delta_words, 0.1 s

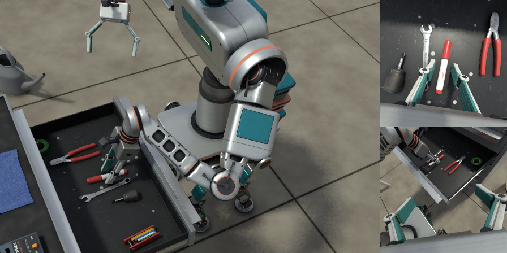R -191 1143 1326, -5 73 -68, -100 1 8, 144. L -176 1373 985, -37 92 -15, -36 0 93, 42. Camera 1398, 6 75 66, 100 -7 0

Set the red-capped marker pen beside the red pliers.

R right 0 open 1 L right 0 close 40
